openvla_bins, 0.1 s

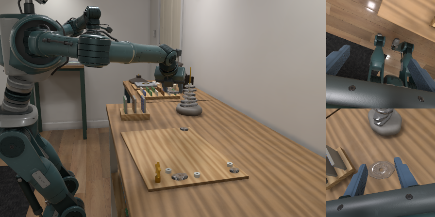R 42 -77 1230, 15 52 84, 97 8 -23, 51. L -339 -255 1503, -2 97 25, 40 24 -89, 110. Base. Camera 387, 2 -97 -25

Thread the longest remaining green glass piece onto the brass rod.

133 115 139 129 141 132 87 128 128 128 128 128 128 255 128 128 128
